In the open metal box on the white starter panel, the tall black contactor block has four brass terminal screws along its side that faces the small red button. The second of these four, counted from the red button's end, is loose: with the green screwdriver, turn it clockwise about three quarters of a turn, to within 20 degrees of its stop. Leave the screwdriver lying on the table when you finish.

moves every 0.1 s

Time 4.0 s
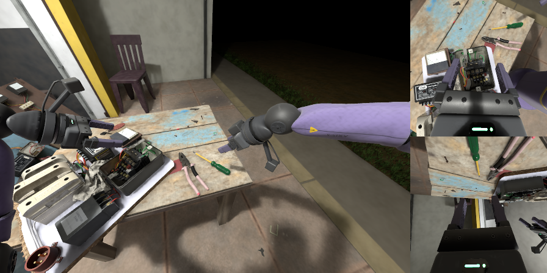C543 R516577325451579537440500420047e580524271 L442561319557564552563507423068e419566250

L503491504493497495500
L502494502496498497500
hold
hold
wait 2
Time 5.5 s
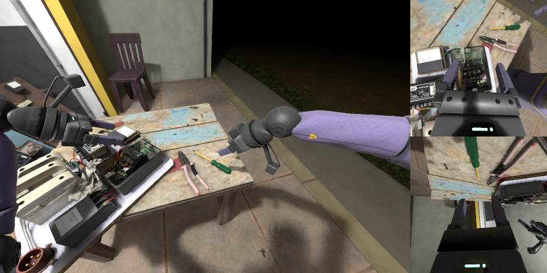C542 R516580323451579536441499419047e582530270 L442562319558565550565499424068e420565252

R500524499e503548503 L500524499e498524502
R500522499e502545503 L500521498e497522502
R500518498e501542503 L501518498e497520502
R500511499e500538503 L501512498e496517504
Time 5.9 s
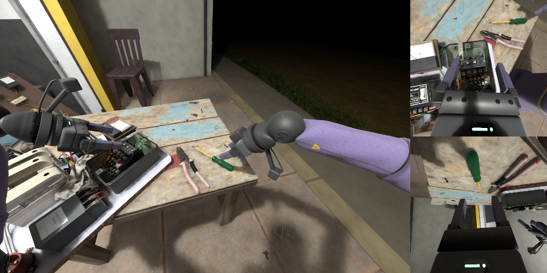C543 R515581318451579536440499420047e582541265 L441563314558565549565500424068e416566247

R500503499501500500500e498529502 L500503498501500500500e496508504
Re498515501
hold
L501500499
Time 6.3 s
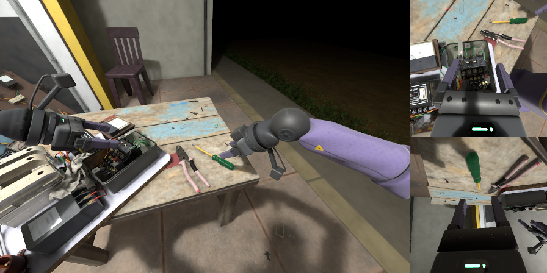C543 R516578318451579537441500420047e584546266 L442560313558564550565500424068e416565247

hold
hold
Le493494497
Le486486491
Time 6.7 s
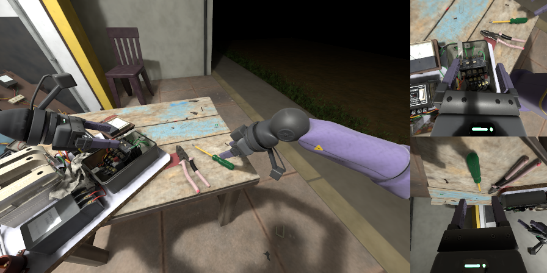C543 R516578318451579536441500420047e584546266 L442560313558565550565500424068e415564246

Le485483490
Le487482491
Le490484493
hold
